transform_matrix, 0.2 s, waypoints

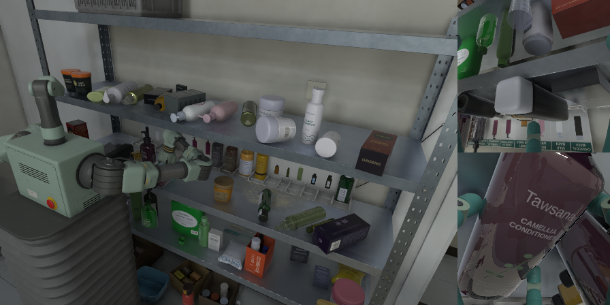R 503 -45 1012, -3 29 -96, -9 95 29, 110, tips 0 -62 147, 55 32 147, -54 32 147. L 326 395 1026, 46 -25 -85, 2 96 -27, 142, tips 0 82 147, 71 -41 147, -71 -41 147. Base. Camera -486 -884 1766, 81 38 -44, 45 -89 5
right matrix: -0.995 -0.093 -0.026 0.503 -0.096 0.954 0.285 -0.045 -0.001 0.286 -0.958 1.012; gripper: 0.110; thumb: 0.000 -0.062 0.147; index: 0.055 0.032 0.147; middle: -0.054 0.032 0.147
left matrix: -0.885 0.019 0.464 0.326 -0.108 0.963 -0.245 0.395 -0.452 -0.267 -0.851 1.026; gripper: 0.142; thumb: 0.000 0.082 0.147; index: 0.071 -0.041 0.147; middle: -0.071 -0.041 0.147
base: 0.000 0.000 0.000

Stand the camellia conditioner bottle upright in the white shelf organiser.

right matrix: -0.995 -0.093 -0.026 0.502 -0.096 0.954 0.285 -0.045 -0.001 0.286 -0.958 1.012; gripper: 0.106; thumb: 0.000 -0.065 0.147; index: 0.054 0.032 0.147; middle: -0.054 0.031 0.147
left matrix: -0.885 0.019 0.465 0.326 -0.107 0.964 -0.244 0.395 -0.453 -0.266 -0.851 1.026
